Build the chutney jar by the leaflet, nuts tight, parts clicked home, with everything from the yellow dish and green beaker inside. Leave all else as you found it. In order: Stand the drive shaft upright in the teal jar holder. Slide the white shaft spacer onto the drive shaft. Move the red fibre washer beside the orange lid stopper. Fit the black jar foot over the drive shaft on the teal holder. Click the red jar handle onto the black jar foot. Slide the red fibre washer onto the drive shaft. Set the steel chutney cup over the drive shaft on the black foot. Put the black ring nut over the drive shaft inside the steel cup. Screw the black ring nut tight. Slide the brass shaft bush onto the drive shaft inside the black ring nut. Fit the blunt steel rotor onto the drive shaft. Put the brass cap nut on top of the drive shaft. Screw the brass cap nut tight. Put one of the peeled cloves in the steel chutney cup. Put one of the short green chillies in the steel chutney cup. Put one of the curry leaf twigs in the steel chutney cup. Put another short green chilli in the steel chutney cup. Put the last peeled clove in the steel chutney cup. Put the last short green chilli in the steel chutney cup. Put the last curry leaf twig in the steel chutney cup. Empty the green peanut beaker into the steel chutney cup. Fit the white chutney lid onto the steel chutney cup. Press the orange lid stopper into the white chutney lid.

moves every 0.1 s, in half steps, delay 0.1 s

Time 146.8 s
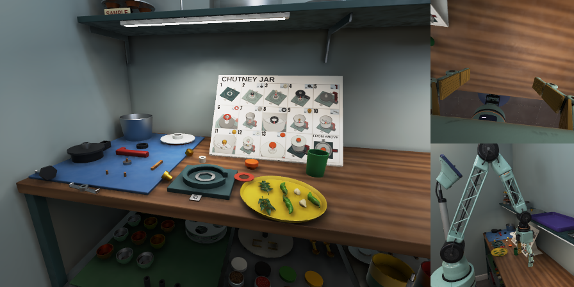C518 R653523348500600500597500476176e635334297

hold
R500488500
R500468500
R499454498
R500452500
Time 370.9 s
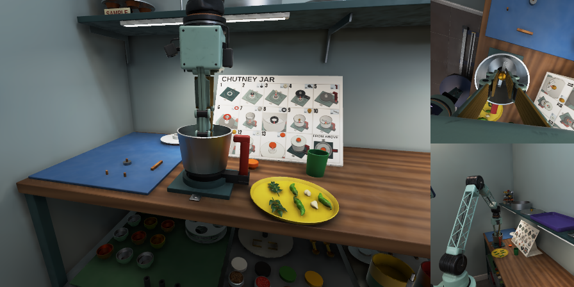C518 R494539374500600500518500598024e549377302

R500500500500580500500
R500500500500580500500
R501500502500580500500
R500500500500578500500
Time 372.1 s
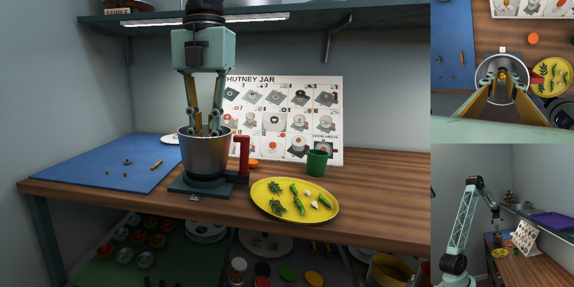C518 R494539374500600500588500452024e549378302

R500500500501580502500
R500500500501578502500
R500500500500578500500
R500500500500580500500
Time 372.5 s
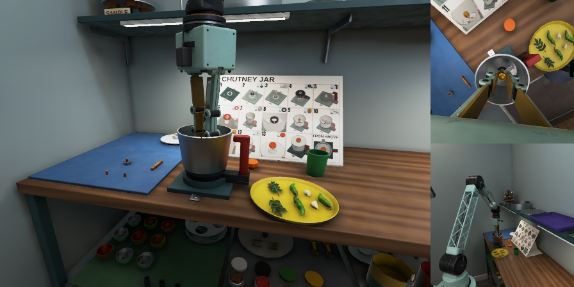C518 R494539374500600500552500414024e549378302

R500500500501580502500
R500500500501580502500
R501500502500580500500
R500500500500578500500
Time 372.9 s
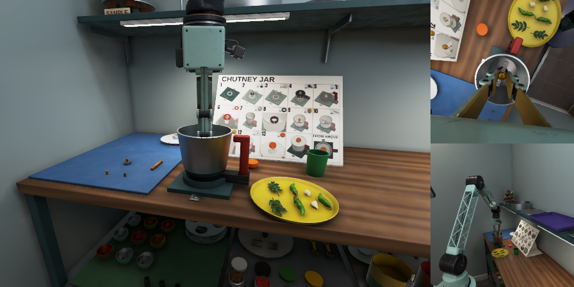C518 R494539374500600500493500400024e549377302

R500500500500578500500
R500500500500574500500
R501500502500546500500
R500500500500516500500
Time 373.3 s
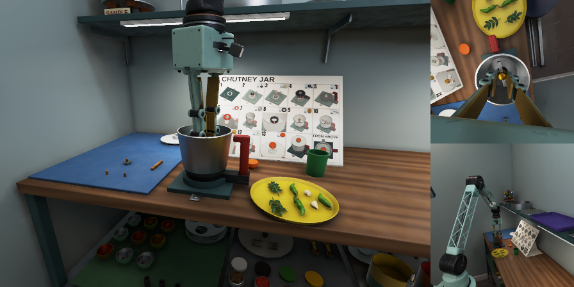C518 R494539374500600500439500421024e549378302

hold
hold
R501500502500500500510
R501500502500500500506
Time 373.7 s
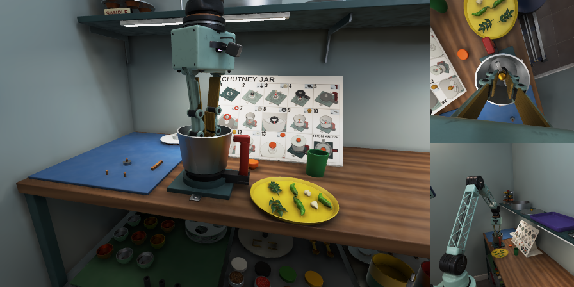C518 R494539374500600500434500425024e549378302

hold
hold
R499500498500494500500
R499500498500466500500
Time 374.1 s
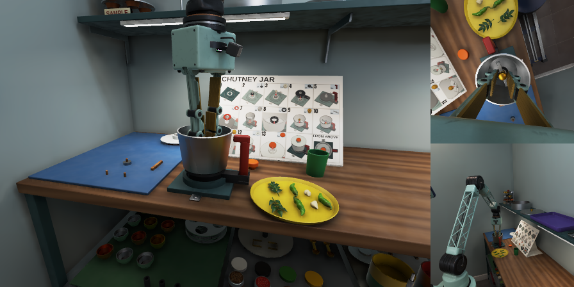C518 R494539374500600500434500425031e549378302

R500500500500436500500
R501500502500422500500
R500500500500420500500
R500500500500420500500
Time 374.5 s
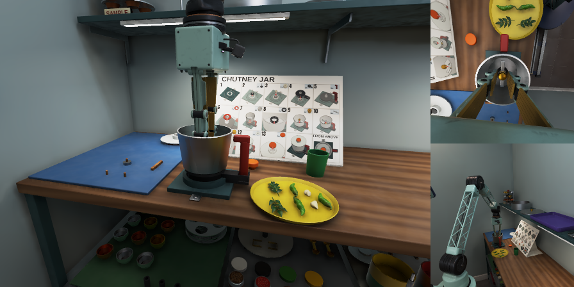C518 R494539374500600500475500403030e549378302

R500500500500422500500
R500500500500422500500
R500500500500420500500
R500500500500420500500
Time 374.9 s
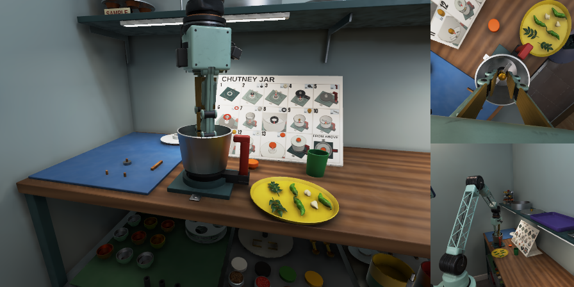C518 R494539374500600500535500406030e549378302

R500500500500422500500
R500500500500422500500
R500500500500420500500
R500500500500420500500
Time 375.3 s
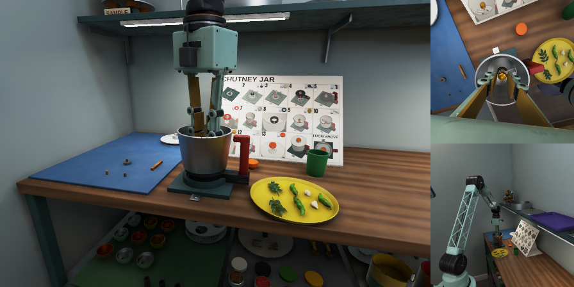C518 R494539374500600500582500443030e549378302

R500500500500422500500
R500500500500422500500
R500500500502420499500
R500500500502420499500
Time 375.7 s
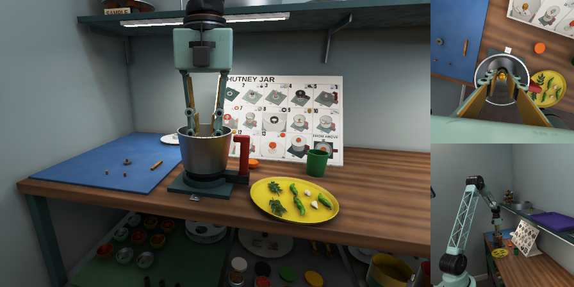C518 R494539374500600500600500499030e549378302

R500500500500420500500
R500500500500422500500
R500500500500422500500
R500500500500420500500
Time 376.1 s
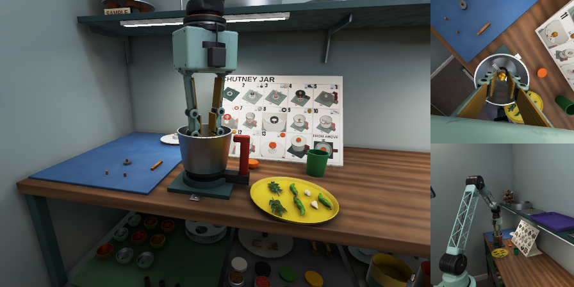C518 R494539374500600500578500562030e549377302

R501500502500420500500
R500500500500422500500
R500500500500422500500
R500500500502420499500
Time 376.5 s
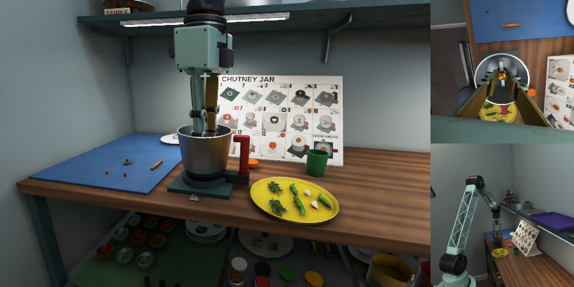C518 R494539374500600500529500596030e549378302

R500500500502420499500
R500500500500422500500
R500502500499422498500
R500500500500420500500
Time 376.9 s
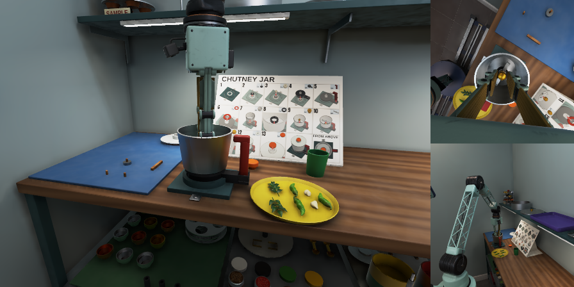C518 R495539374500600500477500597030e549377302

R500500500500420500500
R500500500500422500500
R497500499500422500500
R500498500500420500500
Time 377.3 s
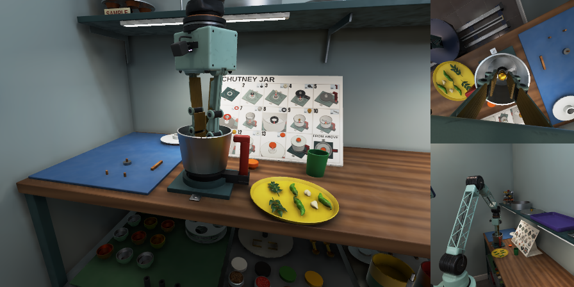C518 R494539374500600500421500561030e549378302

R500500500500420500500
R500500500500420500500
R500500500500422500500
R500500500500422500500
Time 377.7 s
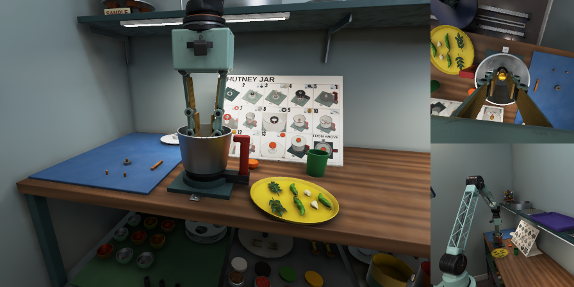C518 R494539374500600500401500513030e549378302

R500500500500420500500
R500500500500426500500
R500500500500454500500
hold
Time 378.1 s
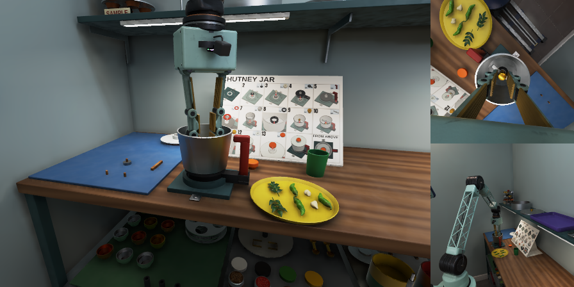C518 R494539374500600500409500458030e549378302

hold
R500500500500502500485
hold
hold
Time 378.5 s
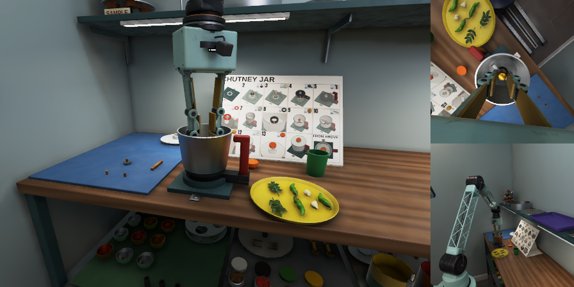C518 R494539374500600500410500456029e549378303

hold
hold
hold
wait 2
R500500500500532500500
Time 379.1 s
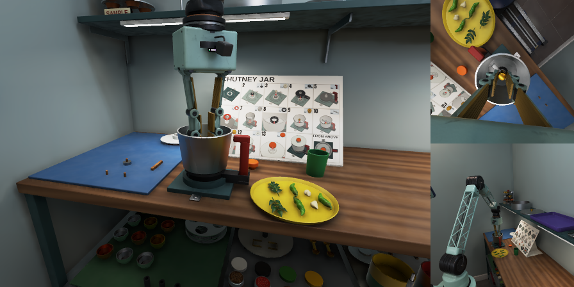C518 R494539374500600500410500456025e549378303

R500500500500566500500
R500500500500580500500
R500500500500580500500
R500500500500578500500
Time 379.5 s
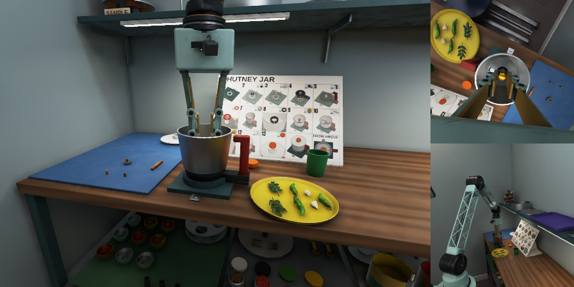C518 R494539374500600500400500510025e549378303

R500500500500578500500
R500500500500580500500
R500500500500580500500
R500500500500580500500
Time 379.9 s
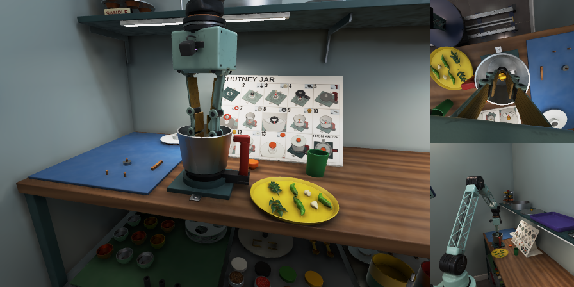C518 R494539374500600500419500559025e549378303

R500500500500578500500
R500500500500578500500
R500500500500580500500
R500500500500580500500
